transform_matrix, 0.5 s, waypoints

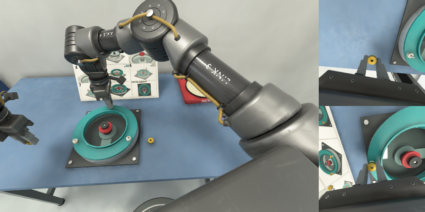R 594 16 82, 0 0 -100, -97 23 0, 22. L 498 296 105, 0 0 -100, -44 -90 0, 24. Base. Camera 123 -31 527, 62 -26 -74, -39 -92 0
right matrix: -0.229 -0.973 -0.001 0.594 -0.973 0.229 0.000 0.016 0.000 0.001 -1.000 0.082; gripper: 0.022
left matrix: 0.897 -0.443 0.000 0.498 -0.443 -0.897 -0.004 0.296 0.001 0.003 -1.000 0.105; gripper: 0.024
base: 0.000 0.000 0.000

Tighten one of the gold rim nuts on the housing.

right matrix: -0.984 -0.180 -0.001 0.596 -0.180 0.984 0.001 0.017 0.001 0.001 -1.000 0.081; gripper: 0.000
left matrix: 0.897 -0.443 -0.001 0.498 -0.443 -0.897 -0.004 0.296 0.001 0.004 -1.000 0.105; gripper: 0.000
